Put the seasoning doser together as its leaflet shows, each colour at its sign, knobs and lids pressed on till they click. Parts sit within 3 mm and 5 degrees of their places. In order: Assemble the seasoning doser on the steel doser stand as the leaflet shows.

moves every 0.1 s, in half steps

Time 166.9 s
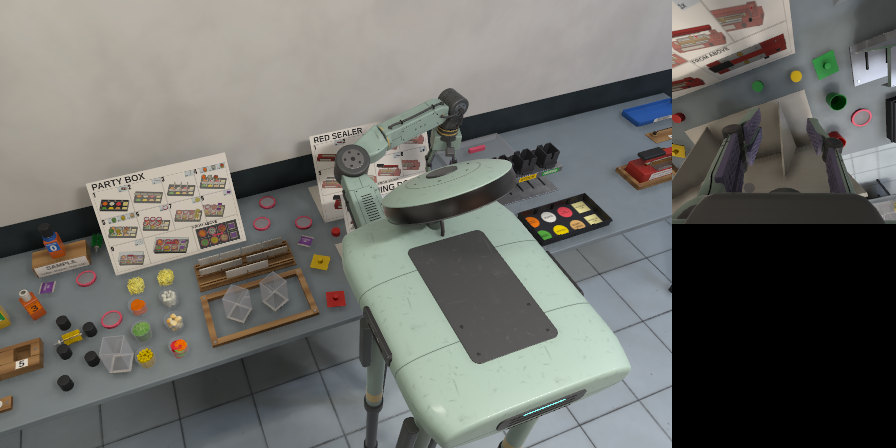C547 R583778579499600499600501501059e510734530

B501539500
B501542500
B502543500
B502543500
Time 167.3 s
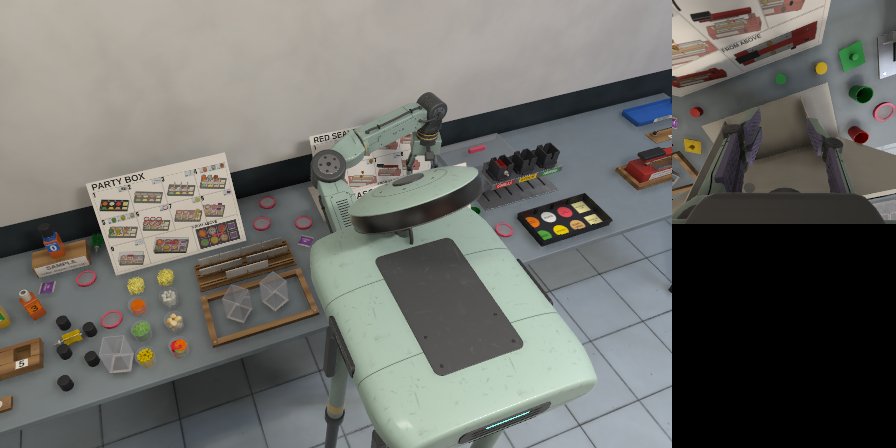C547 R567778574499600499600501501059e494734525

B502544500
B501544500
B501543500
B501541500
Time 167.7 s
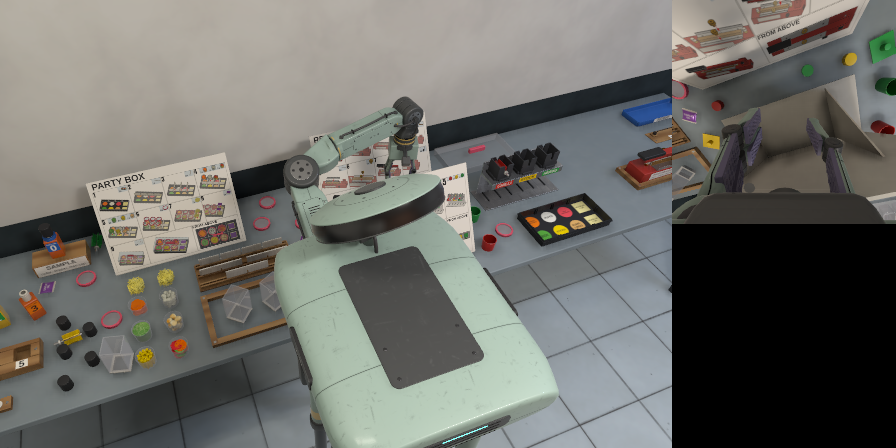C547 R549778568499600499600501501059e476734519

B502538500
B502534500
B501532500
B501527500
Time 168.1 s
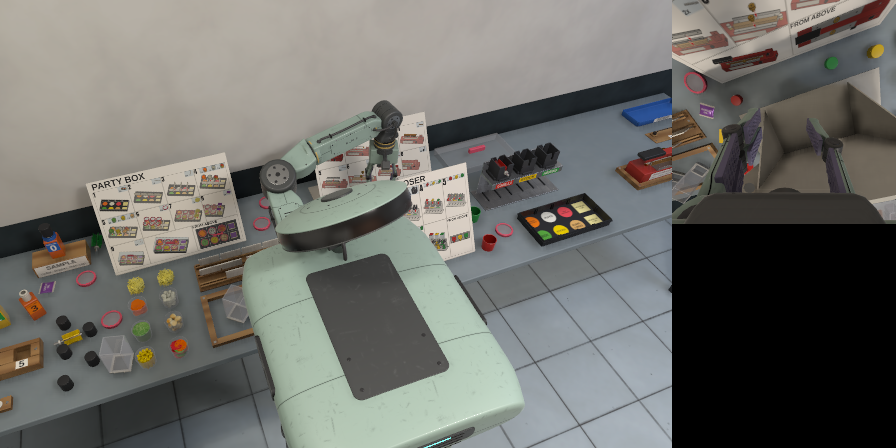C547 R535778563499600499600501501059e462734515

B501523500
B500517500
B500512500
B500507500
